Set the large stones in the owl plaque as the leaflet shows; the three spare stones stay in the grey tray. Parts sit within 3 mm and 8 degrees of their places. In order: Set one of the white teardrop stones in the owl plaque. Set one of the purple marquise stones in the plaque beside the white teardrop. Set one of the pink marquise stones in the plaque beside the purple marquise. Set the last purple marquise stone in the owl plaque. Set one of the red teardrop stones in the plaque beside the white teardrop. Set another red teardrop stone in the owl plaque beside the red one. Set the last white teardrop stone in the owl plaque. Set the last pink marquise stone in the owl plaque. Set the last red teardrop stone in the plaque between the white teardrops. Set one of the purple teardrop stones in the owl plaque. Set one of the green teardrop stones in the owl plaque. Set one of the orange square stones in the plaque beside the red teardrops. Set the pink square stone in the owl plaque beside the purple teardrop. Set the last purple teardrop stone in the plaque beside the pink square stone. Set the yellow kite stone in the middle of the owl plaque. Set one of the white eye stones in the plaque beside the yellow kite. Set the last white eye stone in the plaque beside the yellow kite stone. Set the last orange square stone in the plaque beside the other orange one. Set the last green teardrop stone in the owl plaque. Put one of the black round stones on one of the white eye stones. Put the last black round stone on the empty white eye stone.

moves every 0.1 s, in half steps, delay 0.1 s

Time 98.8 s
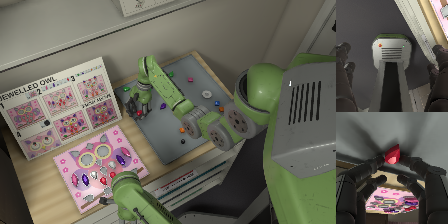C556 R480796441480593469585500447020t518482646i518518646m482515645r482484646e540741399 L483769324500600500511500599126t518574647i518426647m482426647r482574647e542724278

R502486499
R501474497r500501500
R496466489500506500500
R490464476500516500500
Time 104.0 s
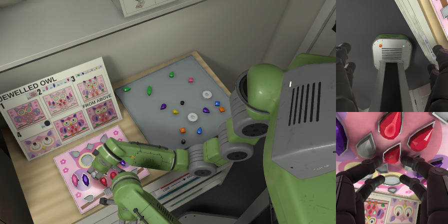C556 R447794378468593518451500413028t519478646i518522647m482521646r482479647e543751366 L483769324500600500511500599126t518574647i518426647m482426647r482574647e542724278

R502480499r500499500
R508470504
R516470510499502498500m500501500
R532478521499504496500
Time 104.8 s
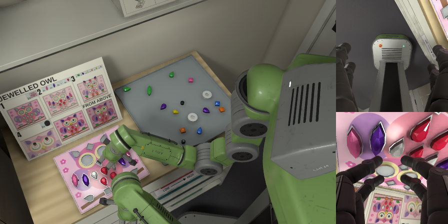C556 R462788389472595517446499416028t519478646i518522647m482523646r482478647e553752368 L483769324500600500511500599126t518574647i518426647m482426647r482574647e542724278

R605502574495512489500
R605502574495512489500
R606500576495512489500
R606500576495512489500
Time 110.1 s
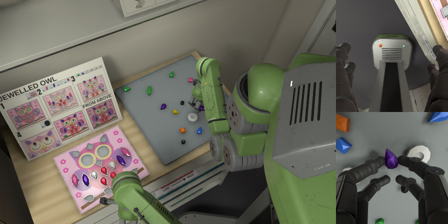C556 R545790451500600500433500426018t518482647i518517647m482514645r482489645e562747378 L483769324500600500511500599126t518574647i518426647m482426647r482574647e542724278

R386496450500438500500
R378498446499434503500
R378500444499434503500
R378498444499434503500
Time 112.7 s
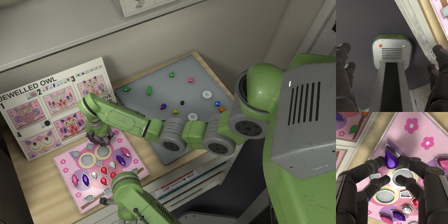C556 R445792406500600500594500465018t518482647i518517647m482514645r482489645e518734382 L483769324500600500511500599126t518574647i518426647m482426647r482574647e542724278

R503512497500498500500
R504518499500498500500
R504514499
R502508499
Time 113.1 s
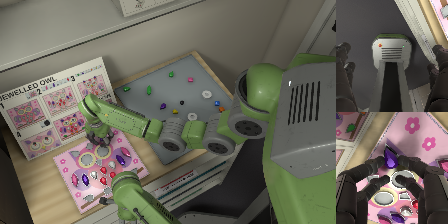C556 R445795406501600500594499467018t518482647i518517647m482514645r482489645e519735382 L483769324500600500511500599126t518574647i518426647m482426647r482574647e542724278

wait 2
Rt500503499i500496499
Rt500501500i500499500
Rt500499500i500501500m500501500r500499500
Rt500498500i500501500m500502500r500498500
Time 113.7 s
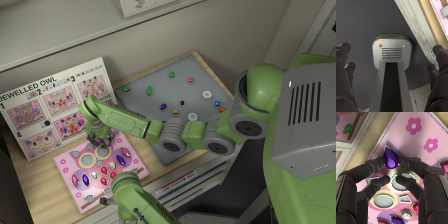C556 R445796406500600500594500467019t518482647i518517647m482514645r482489645e519735382 L483769324500600500511500599126t518574647i518426647m482426647r482574647e542724278

Rt500498500i500502500m500503500r500497500
Rt500497500i500503500m500503500r500497500
Rt500495500i500506500m500506501r500493501
Rt500497500m500506501r500491501
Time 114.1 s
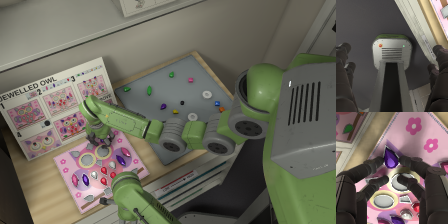C556 R445796406500600500594500467026t518478647i518521647m482517645r482485646e519735382 L483769324500600500511500599126t518574647i518426647m482426647r482574647e542724278

Ri500503500m500505501
Rm500503501
R501496497m500502500r500497500
R501486497
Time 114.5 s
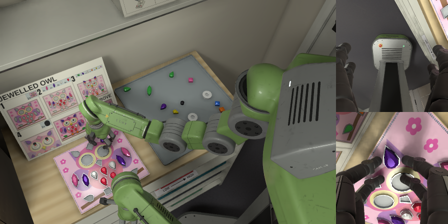C556 R445796406500600500594500467031t518477647i518523647m482522646r482478646e519735382 L483769324500600500511500599126t518574647i518426647m482426647r482574647e542724278

R504474499m500501500
R511468507500498500500
R520472517500498500500
R538482534500496500500
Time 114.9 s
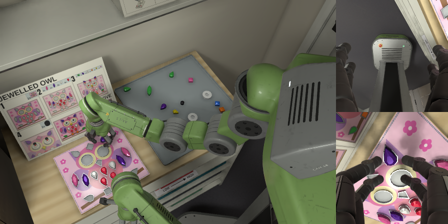C556 R447790408500600500595500468031t518477647i518523647m482523646r482477646e520734382 L483769324500600500511500599126t518574647i518426647m482426647r482574647e542724278

R556492552500494500500
R573498572500492500500
R583500583500492500500
R587500590499492498500
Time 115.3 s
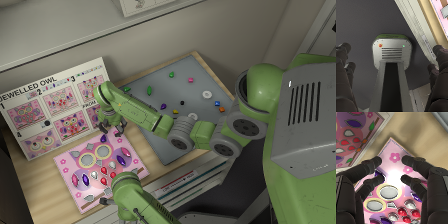C556 R461790422499600500596501472031t518477647i518523647m482523646r482477646e529737386 L483769324500600500511500599126t518574647i518426647m482426647r482574647e542724278

R586498595501492497500
R584498595502490499500
R584500593502490499500
R582498596502492499500
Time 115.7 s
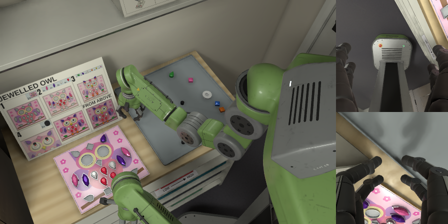C556 R479790442499600500598501479031t518477647i518523647m482523646r482477646e537737392 L483769324500600500511500599126t518574647i518426647m482426647r482574647e542724278

R582498596501492497500
R581496598501490497500
R577498599502490499500
R576498602502492499500
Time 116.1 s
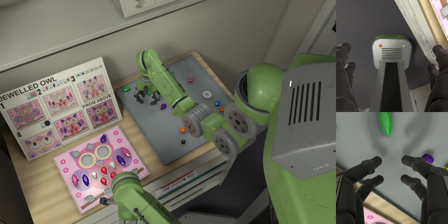C556 R496790463500600500599500486031t518477647i518523647m482523646r482477646e541735401 L483769324500600500511500599126t518574647i518426647m482426647r482574647e542724278

R575498600502492499500
R573496601502492499500
R569498600502492499500
R560502590502492499500
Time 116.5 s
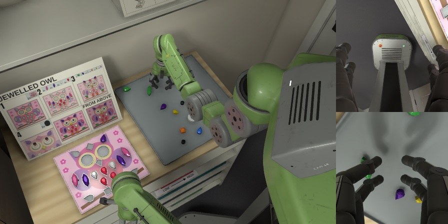C556 R511790485500600499600500492031t518477647i518523647m482523646r482477646e543729415 L483769324500600500511500599126t518574647i518426647m482426647r482574647e542724278

R550508572502492499500
R535512550
R520512529503498501500
R508508512
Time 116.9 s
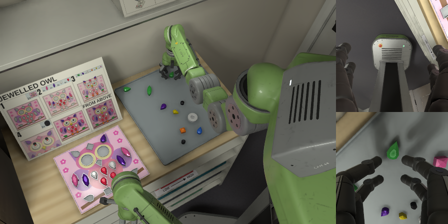C556 R519793497500600499600500496031t518477647i518523647m482523646r482477646e545723425 L483769324500600500511500599126t518574647i518426647m482426647r482574647e542724278

R503504501
R501502497
hold
hold
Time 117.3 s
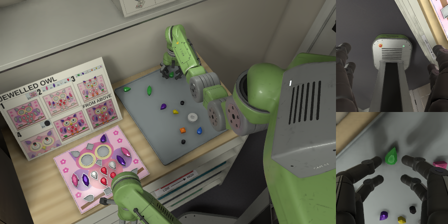C556 R519794498500600500600500496031t518477647i518523647m482523646r482477646e545723425 L483769324500600500511500599126t518574647i518426647m482426647r482574647e542724278

hold
R499510496
R498520494500502500500
R498520494
R501512497
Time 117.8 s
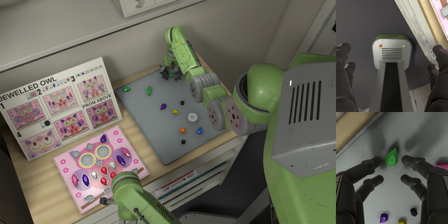C556 R519797497500600499600500495031t518477647i518523647m482523646r482477646e544724425 L483769324500600500511500599126t518574647i518426647m482426647r482574647e542724278

R502504499
hold
hold
Rt500503499i500496499m500498500r500502500
Rt500506499i500494499m500495500r500505500
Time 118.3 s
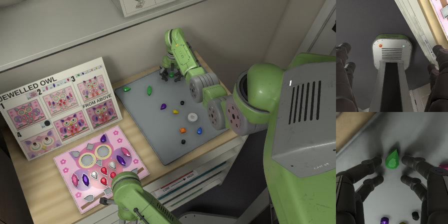C556 R519798497500600500600500495030t518477647i518523647m482523646r482477646e544724425 L483769324500600500511500599126t518574647i518426647m482426647r482574647e542724278

Rt500505500
R501498497t500504500i500495500m500495500r500505500
Rt500504500i500496500m500495500r500505500
Rt500501499i500498499m500498499r500502499
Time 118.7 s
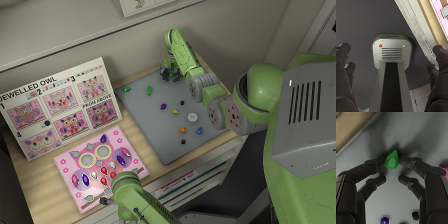C556 R519798497500600500600500495019t518482646i518518647m482517646r482483646e544724425 L483769324500600500511500599126t518574647i518426647m482426647r482574647e542724278

R501496497t500502499i500497499m500498499r500502499
R501486497t500503499i500495498m500497499r500503499
R501474496i500495499
R498464488
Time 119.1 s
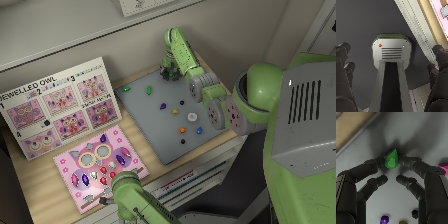C556 R518796497500600500600500495018t518483646i518517646m482514645r482486645e544724425 L483769324500600500511500599126t518574647i518426647m482426647r482574647e542724278

R495464472500502500500
R488472447
R478482423500504500500
R470490398500504500500
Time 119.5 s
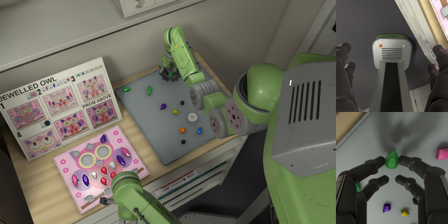C556 R516790487500600501600500493018t518483646i518517647m482513645r482487645e545729415 L483769324500600500511500599126t518574647i518426647m482426647r482574647e542724278

R465496383499506498500
R463500375497506499500
R462500373
R462502372498504501500
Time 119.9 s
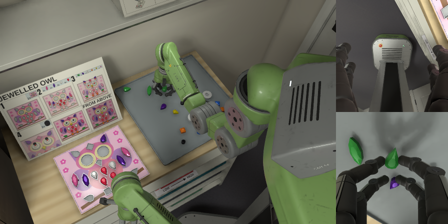C556 R508789462500600501599500490018t518483646i518517647m482513645r482487645e547737396 L483769324500600500511500599126t518574647i518426647m482426647r482574647e542724278

R464502373498506501500
R464500373497506499500
R462500373497506499500
R462500373498506501500
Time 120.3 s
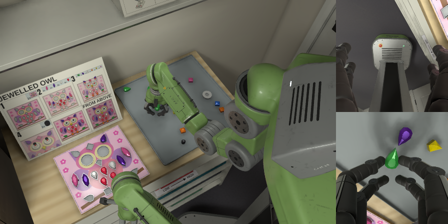C556 R500789436500600501599500485018t518483646i518517647m482513645r482487645e552741380 L483769324500600500511500599126t518574647i518426647m482426647r482574647e542724278

R462502372496506501500
R462502372
R464502371497504499500
R464500373498506501500
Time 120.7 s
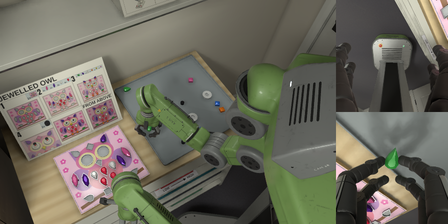C556 R492790410500600501598500482018t518483646i518517647m482513645r482487645e557743371 L483769324500600500511500599126t518574647i518426647m482426647r482574647e542724278

R462500373498506501500
R462500373498506501500
R464500377498506501500
R468500391
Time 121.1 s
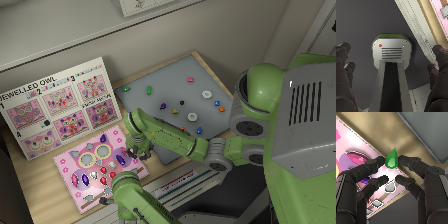C556 R484790384500600501597500478018t518483646i518517647m482513645r482487645e557745368 L483769324500600500511500599126t518574647i518426647m482426647r482574647e542724278

R474500410496504501500
R482504436
R489508459498502501500
R496510480
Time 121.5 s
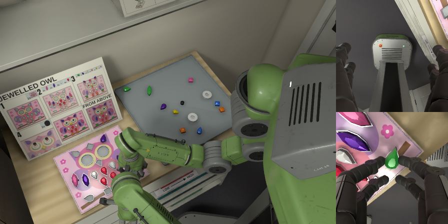C556 R480791370500600501597500476018t518483646i518517647m482513645r482487645e554745367 L483769324500600500511500599126t518574647i518426647m482426647r482574647e542724278

R500508494
R502506499
hold
hold
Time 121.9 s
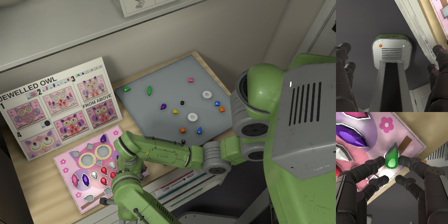C556 R479792369500600500597500476018t518483646i518517647m482513645r482487645e554746367 L483769324500600500511500599126t518574647i518426647m482426647r482574647e542724278

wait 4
R503500501
hold
hold
hold
R500508500
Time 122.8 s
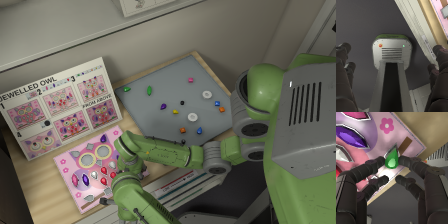C556 R479792369500600500597500476018t518483646i518517647m482513645r482487645e555746367 L483769324500600500511500599126t518574647i518426647m482426647r482574647e542724278

R502516499500502500500
R502516499
R502510499
R502506499
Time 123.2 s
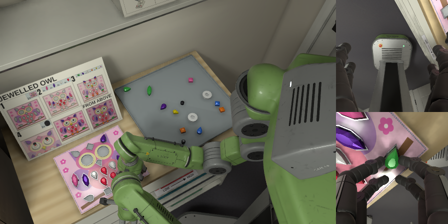C556 R479795369500600500597500475018t518483646i518517647m482513645r482487645e555747367 L483769324500600500511500599126t518574647i518426647m482426647r482574647e542724278

hold
hold
hold
Rt500501500i500497499
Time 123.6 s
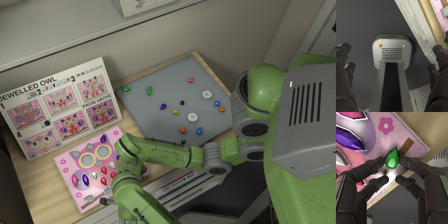C556 R479796369500600500597500475018t518483646i518517647m482513645r482487645e555747367 L483769324500600500511500599126t518574647i518426647m482426647r482574647e542724278

Rt500501500i500499500
Rt500499500i500501500m500501500r500499500
Rt500498500i500502500m500502500r500498500
Rt500497500i500503500m500503500r500497500
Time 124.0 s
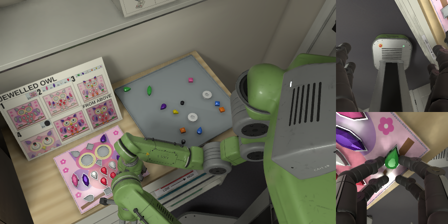C556 R479796369500600500597500475020t518482647i518518647m482513645r482486645e555747367 L483769324500600500511500599126t518574647i518426647m482426647r482574647e542724278

Rt500497500i500503500m500504500r500496500
Rt500497500i500504500m500506500r500495500
Rm500506501r500494501
Rm500505501
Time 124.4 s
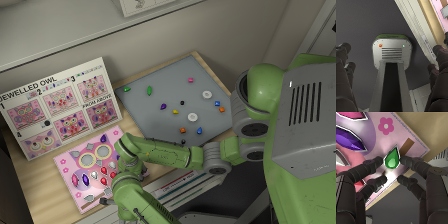C556 R479796369500600500597500475027t518478647i518522647m482518645r482482645e555747367 L483769324500600500511500599126t518574647i518426647m482426647r482574647e542724278

hold
R501492497m500502501r500498501
R501480497
R504470505
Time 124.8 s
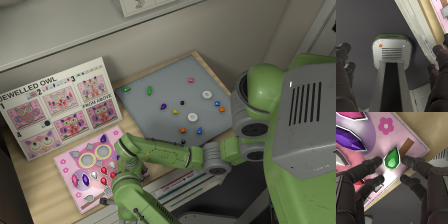C556 R479795369500600500597500475029t518477647i518523647m482522647r482478646e555747367 L483769324500600500511500599126t518574647i518426647m482426647r482574647e542724278

R507468517500498500500
R515476533498492501500
R524488555496488501500
R533496580494484502500
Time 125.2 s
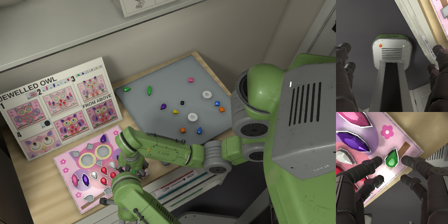C556 R481789374500600499598500478029t518477647i518523647m482523647r482477647e557745368 L483769324500600500511500599126t518574647i518426647m482426647r482574647e542724278

R541498598494480500500
R551500608494476500500
R554500611494476500500
R559498609494476500500
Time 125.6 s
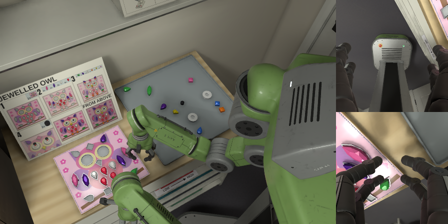C556 R490789395499600493600500493029t518477647i518523647m482523647r482477647e560743369 L483769324500600500511500599126t518574647i518426647m482426647r482574647e542724278

R563498608494476500500
R572498603496474499500
R580498596495474497500
R593498576495474497500
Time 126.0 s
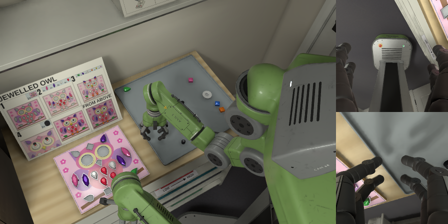C556 R504789417501599487599501511029t518477647i518523647m482523647r482477647e559739373 L483769324500600500511500599126t518574647i518426647m482426647r482574647e542724278

R607496548495474497500
R607500513495476497500
R590506480494478495500
R565512467496484495500
